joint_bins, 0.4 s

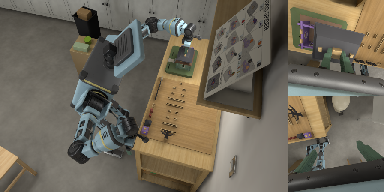R joints 170 77 -113 111 -66 115 -144, 356 -431 385, 1 1 -100, 0 -100 -1, 110. L joints 119 62 -82 81 91 -104 17, 527 465 261, 0 0 -100, -3 -100 0, 23. Torso joints 437. Base. Camera 563 -924 1634, -15 54 -83, 97 25 -1

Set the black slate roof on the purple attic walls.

128 128 128 128 128 128 128 255 126 125 128 126 127 130 128 1 128 128 128 128
